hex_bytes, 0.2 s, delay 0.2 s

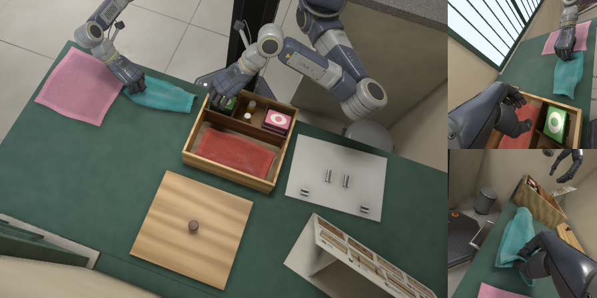R -231 1110 661, 9 99 -5, 86 -10 -50, 3, tips 16 38 125, 22 55 127, 4 58 125, -12 48 122, -28 50 110. L 59 934 532, 0 100 0, 87 0 50, 31, tips 15 -24 124, 21 -70 125, 4 -70 125, -12 -70 122, -27 -73 110. Base. Camera 1130, 6 93 36, 100 -7 0

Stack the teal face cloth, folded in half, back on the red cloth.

8008127D2800800800FFF800800800800800800800800800800800800800800800800800800800800800AAC800800800800800800800800800800800800800800800800800800
